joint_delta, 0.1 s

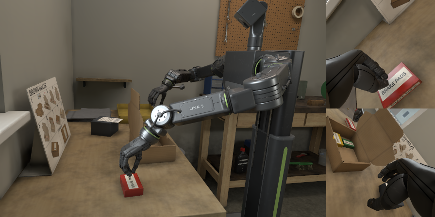R joints 32 74 -43 132 53 -43 17, 459 -204 966, 27 7 -96, 72 64 25, 49, tips 12 9 104, 18 70 106, 3 70 105, -11 70 102, -23 72 92. L joints 77 51 -97 76 61 -40 42, 638 329 863, 0 0 -100, -100 -2 0, 0, tips 13 -31 104, 18 -43 105, 3 -44 105, -10 -43 103, -23 -52 92. Torso joints 731. Base. Camera 700 1028 1221, -21 -95 -21, -98 21 5

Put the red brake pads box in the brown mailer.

R500500500500500500500501t500500500i500501499m500500500r500499501l500499500 L500500500500500500500503t500499500i500496500m500497500r500496500l500503500 B500500500
